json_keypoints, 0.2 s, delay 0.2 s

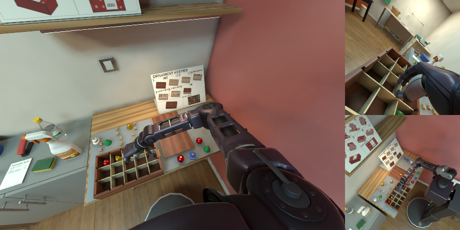R 386 94 110, 1 14 -99, 3 99 14, 15, tips 13 26 104, 20 54 106, 5 54 105, -8 34 56, -18 33 50. Base. Head -20 50. Camera 124 -28 704, 60 -22 -77, -34 -94 0
{"arm": {"points": [385.0, 77.3, 229.3, 385.8, 76.6, 108.0, 386.9, 111.5, 113.0], "thumb": [13.0, 25.8, 104.3], "index": [19.6, 53.8, 105.6], "middle": [5.4, 53.6, 105.2], "ring": [-8.1, 33.7, 55.6], "little": [-17.9, 32.6, 50.2]}, "base": [0.0, 0.0, 0.000], "head": [-0.350, 0.874]}

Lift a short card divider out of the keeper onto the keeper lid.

{"arm": {"points": [382.5, 76.6, 216.4, 382.7, 76.3, 95.2, 383.2, 110.7, 100.1], "thumb": [12.0, 25.8, 104.3], "index": [19.6, 52.7, 105.6], "middle": [5.4, 52.6, 105.3], "ring": [-9.1, 33.8, 55.3], "little": [-18.0, 32.6, 50.2]}, "base": [0.1, 0.0, 0.000]}
